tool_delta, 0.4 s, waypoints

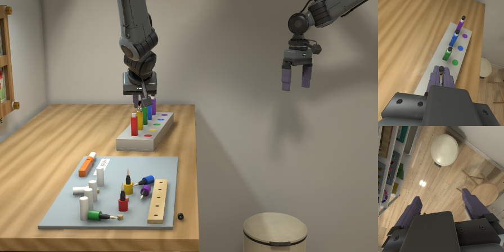R 367 297 1733, 0 100 0, 77 0 64, 94. L -148 312 1516, -9 71 70, 99 0 13, 11. Base. Camera 437, 0 25 97, 100 0 0

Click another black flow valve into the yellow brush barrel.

R500500500 L496500506500500500489 B500500500
